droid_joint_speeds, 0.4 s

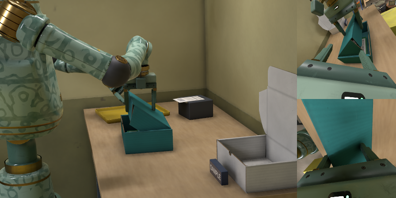R joints 61 10 -72 89 102 -122 26, 420 -2 977, -3 2 -100, 100 -5 -3, 83. L joints 16 52 -36 107 124 -44 -105, 417 143 1003, 31 -89 -33, -75 -1 -67, 83. Torso joints 433. Base. Camera 160 -1687 1377, 17 96 -21, 98 -18 -5

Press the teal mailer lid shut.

[-0.20, 0.06, -0.15, 0.32, -0.59, 0.14, 0.14, 0.23, -0.02, 0.04, 0.10, -0.19, 0.57, 0.17, 0.65, 0.71, 0.001, 0.000, 0.000, 0.000]
